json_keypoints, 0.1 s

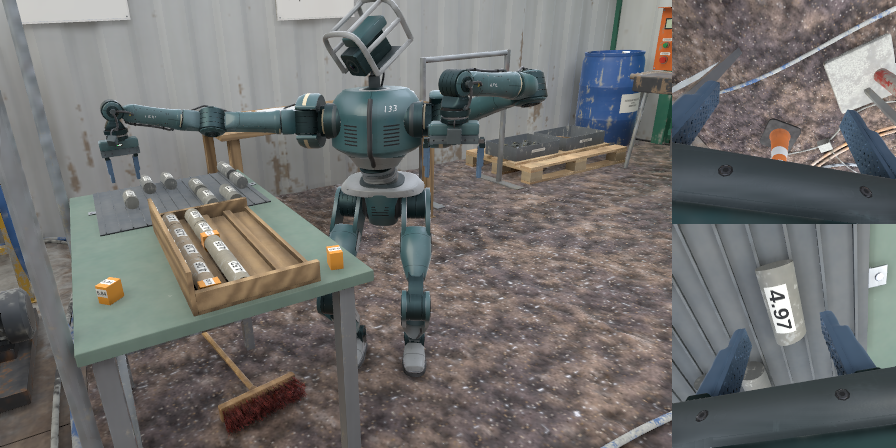R 328 -757 96, 0 0 -100, 63 -77 0, 64. L 478 251 163, 0 0 -100, 0 100 0, 110. Base. Camera 1686 241 507, -91 -22 -37, -21 98 -5
{"right": {"points": [328.1, -756.9, 216.2, 301.5, -724.9, 96.2, 354.4, -789.7, 96.3]}, "left": {"points": [478.4, 251.2, 283.5, 478.4, 316.2, 163.5, 478.4, 186.2, 163.5]}, "base": [0.0, 0.0, 0.000]}

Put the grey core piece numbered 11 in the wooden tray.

{"right": {"points": [329.6, -755.4, 198.2, 302.2, -724.1, 78.1, 355.2, -788.9, 78.4]}, "left": {"points": [478.4, 251.1, 283.5, 478.4, 316.1, 163.5, 478.4, 186.1, 163.5]}, "base": [0.2, 0.1, 0.000]}
